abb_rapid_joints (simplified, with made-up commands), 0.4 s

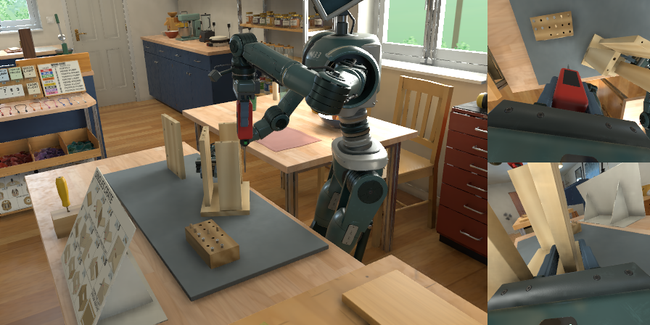R joints 35 4 -29 39 -65 77 -111, 504 36 101, -2 100 0, 100 2 1, 38. L joints 104 73 -81 122 -76 103 60, 359 300 379, 6 -4 -100, 15 -99 5, 42. Torso joints 471. Base. Camera 315 1537 737, 4 -93 -37, -100 -2 -5
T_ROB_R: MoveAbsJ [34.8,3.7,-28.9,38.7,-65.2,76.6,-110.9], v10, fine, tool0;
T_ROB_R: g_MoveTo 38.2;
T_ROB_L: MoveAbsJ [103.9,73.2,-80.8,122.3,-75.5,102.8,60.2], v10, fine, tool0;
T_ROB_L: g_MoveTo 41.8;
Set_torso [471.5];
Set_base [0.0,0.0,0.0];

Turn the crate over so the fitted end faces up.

T_ROB_R: MoveAbsJ [34.8,3.7,-28.9,38.6,-65.2,76.7,-111.0], v10, fine, tool0;
T_ROB_R: g_MoveTo 0.2;
T_ROB_L: MoveAbsJ [104.0,73.1,-80.7,122.3,-75.4,102.9,60.3], v10, fine, tool0;
T_ROB_L: g_MoveTo 31.9;
Set_base [-0.1,0.2,0.0];
